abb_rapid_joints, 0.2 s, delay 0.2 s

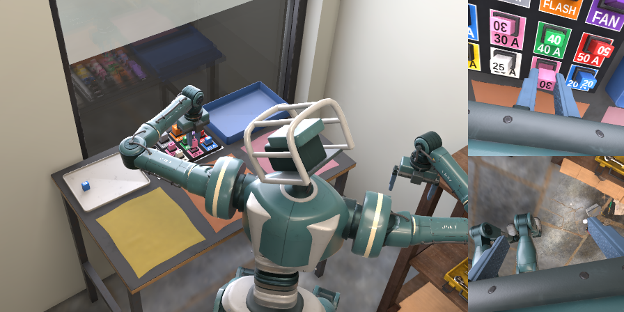R joints 94 79 -73 127 -77 105 -129, 328 -321 153, 0 0 -100, -1 -100 0, 110. L joints 62 81 -56 103 87 -97 74, 401 446 68, 0 0 -100, 80 -59 0, 22. Torso joints 249. Base. Camera -1021 -112 1493, 69 19 -70, 30 -95 3
T_ROB_R: MoveAbsJ [93.9,79.0,-73.3,127.1,-76.6,105.5,-129.4], vmax, fine, tool0;
T_ROB_R: g_MoveTo 110.0;
T_ROB_L: MoveAbsJ [61.9,80.5,-56.4,102.6,87.0,-96.6,74.1], vmax, fine, tool0;
T_ROB_L: g_MoveTo 21.8;
Set_torso [249.2];
Set_base [0.0,0.0,0.0];

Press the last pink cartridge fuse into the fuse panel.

T_ROB_L: MoveAbsJ [61.1,80.8,-56.8,102.6,86.7,-95.3,73.9], vmax, fine, tool0;
T_ROB_L: g_MoveTo 0.0;
Set_base [0.0,-0.1,0.0];
